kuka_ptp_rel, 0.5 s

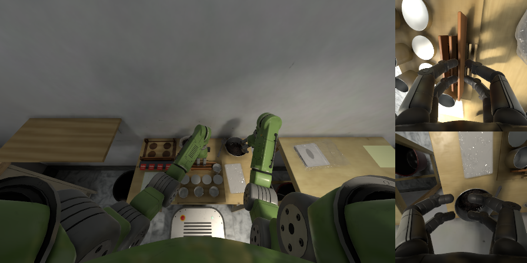R joints 16 -8 42 81 116 153 14, 457 -307 159, -1 0 -100, 8 100 0, 22, tips 18 -19 131, 18 19 131, -18 19 131, -18 -19 131. L joints -29 4 36 52 140 127 -15, 431 -24 57, -19 0 -98, 98 -1 -19, 12, tips 18 14 147, 18 -14 147, -18 -14 146, -18 14 146. Torso joints 768. Base. Head 0 55. Camera 105 -1 854, 57 0 -82, 0 -100 0

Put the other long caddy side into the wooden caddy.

R: GRIP(22.6)
L: PTP_REL {A1 0.21, A2 1.07, A3 -0.78, A4 -0.76, A5 0.43, A6 -0.75, A7 0.20}
L: GRIP(12.1)
